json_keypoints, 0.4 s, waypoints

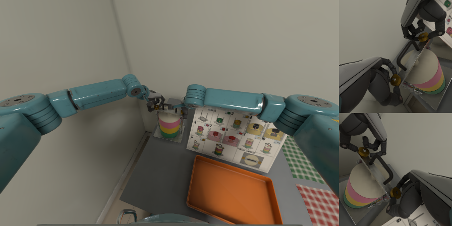R 549 -75 193, 0 0 -100, 100 -2 0, 14, tips 17 26 106, 18 65 108, 6 45 64. L 592 74 190, 0 0 -100, -83 56 0, 17, tips 11 -25 107, 24 -69 108, 6 -44 72. Base. Head 0 46. Camera 134 0 629, 69 0 -72, 0 -100 0
{"right": {"points": [549.0, -75.2, 313.4, 532.6, -74.8, 193.3, 566.2, -75.5, 193.4], "thumb": [16.5, 26.3, 106.3], "index": [17.6, 65.1, 107.6], "middle": [6.5, 44.7, 64.2]}, "left": {"points": [592.6, 74.2, 310.3, 576.8, 84.5, 190.4, 607.2, 63.8, 190.3], "thumb": [11.1, -24.6, 107.1], "index": [24.2, -69.3, 108.2], "middle": [6.1, -43.6, 72.1]}, "base": [0.0, 0.0, 0.000], "head": [0.001, 0.803]}

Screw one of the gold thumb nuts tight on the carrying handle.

{"right": {"points": [549.1, -75.4, 313.2, 534.6, -75.0, 193.2, 564.1, -75.6, 193.2], "thumb": [16.2, 27.8, 105.2], "index": [18.2, 61.1, 106.2], "middle": [6.5, 44.8, 64.1]}, "left": {"points": [592.6, 74.3, 310.3, 583.8, 79.8, 190.3, 600.3, 68.5, 190.3], "thumb": [18.2, -30.4, 105.9], "index": [17.6, -62.1, 107.0], "middle": [6.1, -43.6, 72.2]}, "base": [0.1, -0.1, 0.000], "head": [0.003, 0.803]}
